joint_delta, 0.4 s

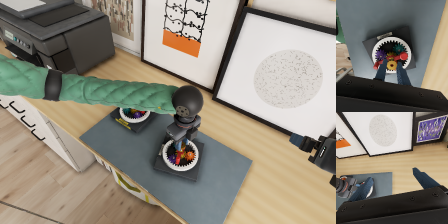R joints 8 79 -17 131 -128 48 38, 663 -406 358, 70 25 -67, 28 -96 -6, 110. L joints 40 16 -65 103 -136 103 155, 626 -92 101, 0 0 -100, 100 -9 0, 26. Torso joints 844. Camera 294 -309 685, 52 44 -73, 68 -74 3

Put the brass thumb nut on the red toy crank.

L496501496493495490496490
